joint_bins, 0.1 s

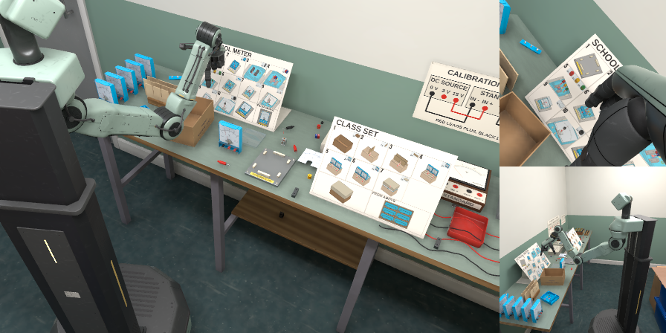R joints 39 50 97 25 -115 -22, 635 -329 1061, 0 0 -100, 100 0 0, 80, tips 20 -13 147, 20 120 150, 8 52 91, -13 48 80. Torso joints 539. Base. Camera -829 -600 1947, 73 5 -68, 9 -100 2

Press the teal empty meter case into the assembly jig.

126 122 138 127 132 123 170 128 131 129 128 125 128 128 128 127 128 128 127 128 128 128 128
